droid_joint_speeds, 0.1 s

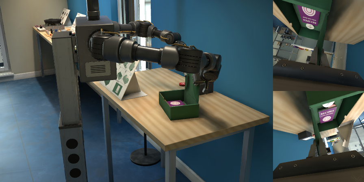R joints 85 37 -101 88 -32 29 63, 575 -88 186, -4 81 -59, -100 -2 4, 7. L joints 82 36 -95 89 -35 26 62, 574 78 187, -2 -81 -59, 100 0 -3, 9. Torso joints 851. Base. Camera -18 -1619 739, 16 93 -34, 98 -18 -3

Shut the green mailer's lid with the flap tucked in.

[-0.02, 0.05, 0.01, 0.09, 0.04, -0.10, -0.02, 1.00, 0.26, 0.11, -0.12, 0.27, -0.36, -0.21, 0.09, 0.56, 0.000, 0.000, 0.000, 0.00]
